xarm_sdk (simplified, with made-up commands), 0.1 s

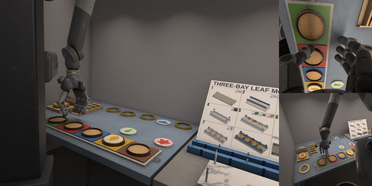R 413 -150 67, 0 0 -100, 66 -75 0, 62, tips 0 -44 176, 30 41 178, 0 41 178, -30 41 178. Base. Camera -583 -176 358, 94 -30 -19, -29 -95 7
arm.set_servo_cartesian([412.8, -149.7, 66.9, -179.9, -0.1, 41.1])
arm.set_gripper_position(344)
arm.move_thumb(0.0, -43.7, 176.1)
arm.move_index(30.3, 41.2, 178.4)
arm.move_middle(0.0, 41.2, 178.2)
arm.move_ring(-30.3, 40.6, 178.0)
base.move(0.0, 0.0, 0.0)

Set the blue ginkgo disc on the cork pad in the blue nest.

arm.set_servo_cartesian([406.7, -209.4, 66.8, -180.0, -0.1, 35.2])
arm.set_gripper_position(345)
arm.move_thumb(0.0, -43.6, 176.2)
arm.move_index(30.3, 41.1, 178.5)
arm.move_middle(0.0, 41.1, 178.2)
arm.move_ring(-30.3, 40.7, 178.8)
